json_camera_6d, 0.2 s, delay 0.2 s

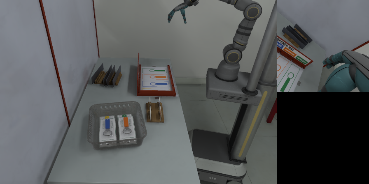R 241 -438 1322, -1 83 56, -97 -15 20, 81, tips 13 -10 103, 18 89 104, 3 90 105. Base. Camera 731, 0 -83 -55
{"arm": {"position": [0.241, -0.438, 1.322], "rotation": [-0.251, 0.536, -0.806, -0.968, -0.147, 0.203], "gripper": 0.081, "thumb": [0.013, -0.010, 0.103], "index": [0.018, 0.089, 0.104], "middle": [0.003, 0.090, 0.105]}, "base": [0.000, 0.000, 0.000]}

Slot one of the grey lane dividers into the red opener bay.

{"arm": {"position": [0.237, -0.438, 1.323], "rotation": [-0.250, 0.536, -0.806, -0.968, -0.143, 0.206], "gripper": 0.081, "thumb": [0.013, -0.010, 0.103], "index": [0.018, 0.089, 0.104], "middle": [0.003, 0.090, 0.105]}, "base": [0.079, 0.023, 0.101]}
